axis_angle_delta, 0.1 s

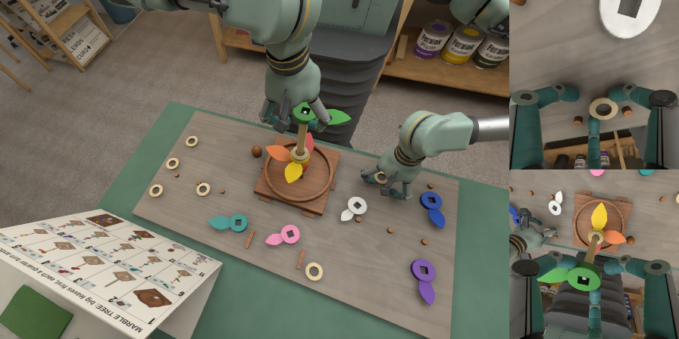R 413 16 281, -14 10 -99, -36 -93 -5, 46, tips 0 -35 135, 21 12 130, -28 18 134. L 352 263 13, 0 0 -100, 25 -97 0, 46, tips 0 31 133, 27 -16 133, -27 -16 133. Base. Camera 734 94 684, -40 -25 -88, -37 92 -10

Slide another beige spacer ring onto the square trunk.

right position: -0.1 0.0 -2.5; rotation: 0.79 0.61 0.00 3.0; gripper: 3.1; thumb: 0.0 0.7 -0.2; index: 0.0 0.0 0.0; middle: 0.4 -0.8 -0.2
left position: -0.1 0.0 -0.1; gripper: 4.3; thumb: 0.0 0.3 0.2; index: -0.4 0.2 0.0; middle: 0.0 0.1 0.0
base: 0.0 0.0 0.0
